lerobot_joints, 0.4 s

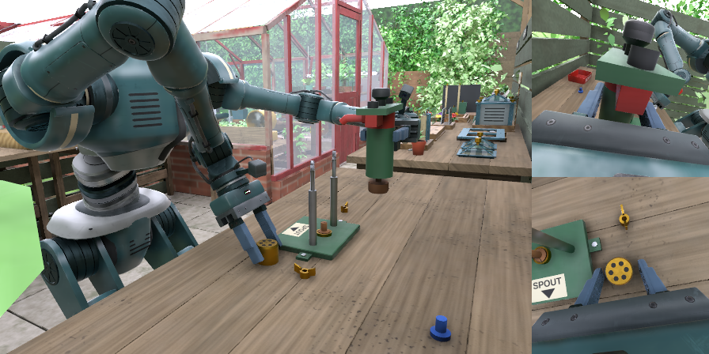R joints 110 6 -130 127 -126 67 133, 373 -37 823, 51 0 -86, 0 -100 0, 57. L joints 67 56 -74 76 -9 72 -97, 515 189 1005, -2 -100 1, -100 1 -1, 54. Torso joints 332. Base. Camera 711 -589 1118, -50 83 -24, 86 51 -4
{"right_j1.pos": 110.0, "right_j2.pos": 6.3, "right_j3.pos": -129.6, "right_j4.pos": 127.3, "right_j5.pos": -126.0, "right_j6.pos": 66.7, "right_j7.pos": 132.8, "right_grip.pos": 52, "left_j1.pos": 67.4, "left_j2.pos": 55.6, "left_j3.pos": -73.8, "left_j4.pos": 75.6, "left_j5.pos": -9.4, "left_j6.pos": 72.2, "left_j7.pos": -96.7, "left_grip.pos": 49, "t1.pos": 332.3, "forward.pos": 0.0, "left.pos": 0.0, "turn_left.pos": 0.0}

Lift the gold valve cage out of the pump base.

{"right_j1.pos": 110.8, "right_j2.pos": 6.7, "right_j3.pos": -128.9, "right_j4.pos": 128.0, "right_j5.pos": -125.2, "right_j6.pos": 66.9, "right_j7.pos": 132.5, "right_grip.pos": 52, "left_j1.pos": 67.4, "left_j2.pos": 55.8, "left_j3.pos": -73.6, "left_j4.pos": 76.0, "left_j5.pos": -8.9, "left_j6.pos": 72.1, "left_j7.pos": -96.6, "left_grip.pos": 40, "t1.pos": 332.8, "forward.pos": 0.1, "left.pos": -0.1, "turn_left.pos": 0.0}
